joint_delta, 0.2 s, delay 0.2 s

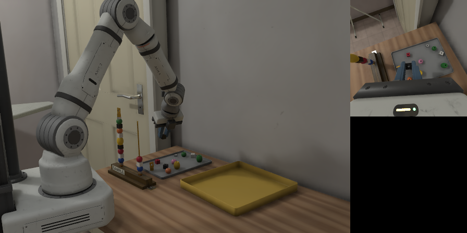R joints -19 31 116 62 36 60, 513 282 154, 4 56 -83, 100 -6 0, 16. Torso joints 511. Base. Camera -159 -1109 614, 45 86 -24, 88 -47 -3

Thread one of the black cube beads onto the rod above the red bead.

R555377572391595509497 B500500500
